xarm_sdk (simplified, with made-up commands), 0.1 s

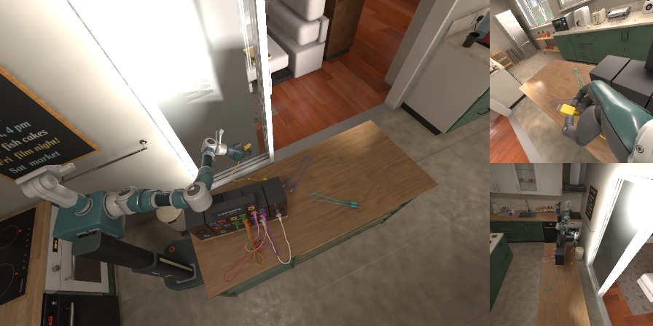R 273 -752 1203, 48 -65 -59, -84 -54 -9, 7, tips 19 31 107, 18 61 109, 7 45 63, -10 43 56, -22 41 51. Base. Camera -465 -713 2213, 54 0 -84, -23 -96 -14
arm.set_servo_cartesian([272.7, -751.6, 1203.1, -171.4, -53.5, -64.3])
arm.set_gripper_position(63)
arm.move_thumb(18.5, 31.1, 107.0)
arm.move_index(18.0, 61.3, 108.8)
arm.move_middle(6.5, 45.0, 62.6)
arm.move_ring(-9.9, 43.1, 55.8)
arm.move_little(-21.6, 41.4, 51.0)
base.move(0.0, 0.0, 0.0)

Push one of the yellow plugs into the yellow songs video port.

arm.set_servo_cartesian([273.8, -748.1, 1261.4, -170.5, -57.1, -63.0])
arm.set_gripper_position(0)
arm.move_thumb(19.5, 46.1, 98.6)
arm.move_index(21.5, 45.1, 99.3)
arm.move_middle(6.6, 45.1, 62.6)
arm.move_ring(-10.1, 43.4, 55.6)
arm.move_little(-21.1, 41.3, 51.0)
base.move(-0.2, -0.1, 0.0)
